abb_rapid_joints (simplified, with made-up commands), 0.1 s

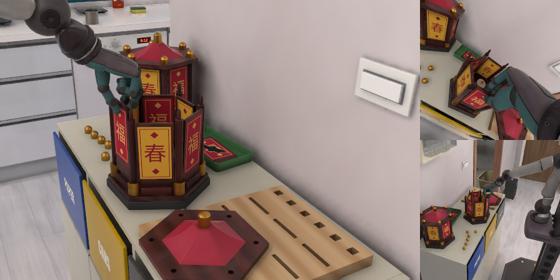R joints 15 -4 14 121 10 22 -8, 477 22 1107, 7 4 -100, 100 1 7, 1, tips 15 37 124, 24 53 126, 5 53 125, -10 43 56, -22 42 51. Torso joints 699. Base. Camera 155 -830 1450, 48 77 -42, 85 -52 2
MoveAbsJ [15.4,-4.0,14.2,120.8,9.9,22.2,-8.2], v10, fine, tool0;
g_MoveTo 1.1;
Set_thumb [14.9,36.9,124.2];
Set_index [23.7,52.6,126.0];
Set_middle [5.4,53.3,125.3];
Set_ring [-10.1,42.5,56.0];
Set_little [-21.8,41.9,50.6];
Set_torso [698.7];
Set_base [0.0,0.0,0.0];

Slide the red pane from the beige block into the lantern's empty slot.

g_MoveTo 0.0;
Set_thumb [15.9,51.9,119.2];
Set_index [21.7,44.3,122.7];
Set_middle [5.6,46.1,121.2];
Set_ring [-10.3,42.8,55.8];
Set_little [-21.3,41.4,51.4];
